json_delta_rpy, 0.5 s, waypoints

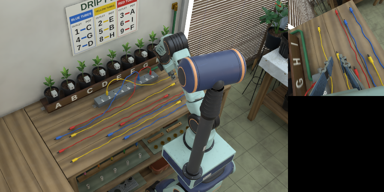R 528 -245 95, 4 -41 -91, -99 9 -8, 25. Base. Camera -536 780 1486, 54 -41 -73, -58 -82 4

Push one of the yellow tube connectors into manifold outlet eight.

{"arm": {"position": {"x": -3.4, "y": -5.0, "z": -46.7}, "rotation": {"roll": -20.7, "pitch": 6.3, "yaw": 4.4}}, "base": {"forward": -0.1, "left": 0.2, "turn_left": 0.0}}
